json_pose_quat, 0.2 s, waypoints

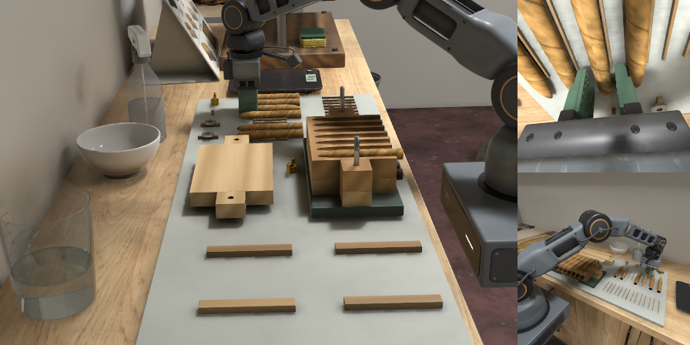R 533 -365 38, 0 0 -100, 0 100 0, 28. Base. Camera 480 1206 557, 2 -92 -40, -100 -1 -3
{"arm": {"position": [0.533, -0.365, 0.038], "rotation": [0.002, 0.001, -1.000, -0.002], "gripper": 0.028}, "base": [0.000, 0.000, 0.000]}

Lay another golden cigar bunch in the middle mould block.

{"arm": {"position": [0.533, -0.365, 0.033], "gripper": 0.015}}
